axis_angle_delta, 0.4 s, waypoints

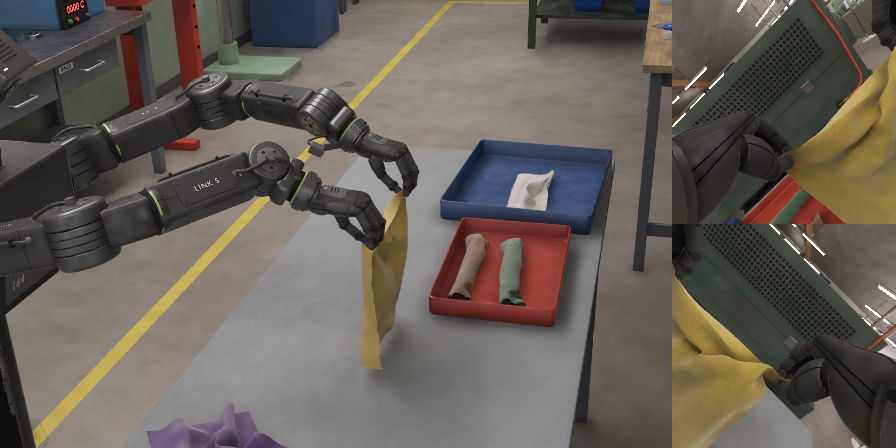R 723 56 1096, 37 7 -93, 91 17 38, 0, tips 14 38 102, 18 50 105, 3 50 105, -10 46 102, -23 48 92. L 724 260 1094, 37 -5 -93, -92 12 -37, 0, tips 13 -38 102, 17 -49 105, 3 -48 104, -11 -44 102, -23 -46 92. Base. Camera 1126 -1219 1757, -30 85 -43, 95 31 -5

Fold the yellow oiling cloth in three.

right position: -3.5 -0.1 -4.5; rotation: -0.20 0.98 0.00 4.5; thumb: 0.0 0.9 -0.4; index: 0.0 -0.7 -0.2; middle: 0.0 -0.3 -0.1; little: 0.0 0.0 0.0
left position: -3.5 -0.1 -4.4; rotation: 0.18 0.98 0.01 4.1; thumb: 0.1 -0.9 -0.4; index: 0.0 0.8 -0.3; middle: 0.0 0.2 -0.1; little: 0.0 -0.1 0.0
base: 0.0 0.0 0.0
